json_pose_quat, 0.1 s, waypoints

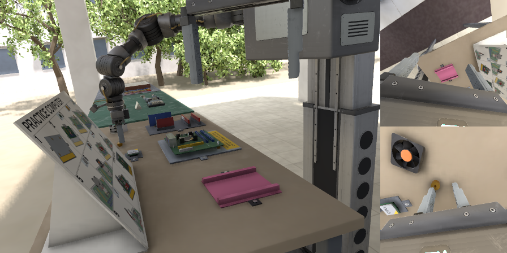R 571 -426 27, 0 0 -100, -12 -99 0, 40. L 511 370 303, 0 0 -100, 69 -73 0, 110. Base. Camera 704 663 334, -36 -90 -26, -91 40 -11
{"right": {"position": [0.571, -0.426, 0.027], "rotation": [0.002, -0.998, 0.062, -0.001], "gripper": 0.040}, "left": {"position": [0.511, 0.370, 0.303], "rotation": [0.001, -0.929, -0.369, 0.001], "gripper": 0.110}, "base": [0.000, 0.000, 0.000]}

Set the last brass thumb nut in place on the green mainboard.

{"right": {"position": [0.583, -0.410, 0.020], "rotation": [-0.006, -0.999, -0.054, 0.007]}, "left": {"rotation": [0.002, -0.929, -0.369, 0.002]}, "base": [0.001, 0.000, 0.000]}
